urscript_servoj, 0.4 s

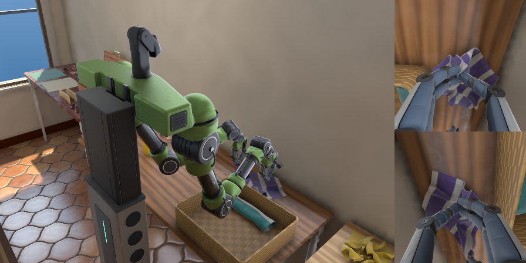R joints -9 16 102 -8 -75 -169, 628 -153 932, 8 1 -100, -100 5 -8, 0, tips 0 -7 144, 12 5 146, -12 4 146. L joints -22 21 96 -17 -75 -160, 627 41 933, 7 2 -100, 100 0 7, 0, tips 0 6 142, 12 -8 144, -12 -7 144. Torso joints 629. Base. Camera -524 -914 1920, 58 65 -48, 75 -66 1
servoj([-0.1502, 0.2854, 1.7831, -0.1366, -1.3017, -2.9494]) # right
rq_move(255) # right
set_thumb([0.000, -0.007, 0.144]) # right
set_index([0.012, 0.005, 0.146]) # right
set_middle([-0.012, 0.004, 0.146]) # right
servoj([-0.3855, 0.3627, 1.6737, -0.2890, -1.3151, -2.7925]) # left
rq_move(255) # left
set_thumb([0.000, 0.006, 0.142]) # left
set_index([0.012, -0.008, 0.144]) # left
set_middle([-0.012, -0.007, 0.144]) # left
set_torso([0.629])
set_base([0.000, 0.000, 0.0000])

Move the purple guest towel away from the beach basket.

servoj([-0.1996, 0.3124, 1.7462, -0.1810, -1.3050, -2.9154]) # right
set_thumb([0.000, -0.006, 0.144]) # right
set_index([0.012, 0.004, 0.146]) # right
servoj([-0.3338, 0.3548, 1.6757, -0.2432, -1.2988, -2.8262]) # left
set_thumb([0.000, -0.009, 0.134]) # left
set_index([0.012, 0.005, 0.139]) # left
set_middle([-0.012, 0.004, 0.139]) # left
set_base([-0.007, -0.006, -0.0172])
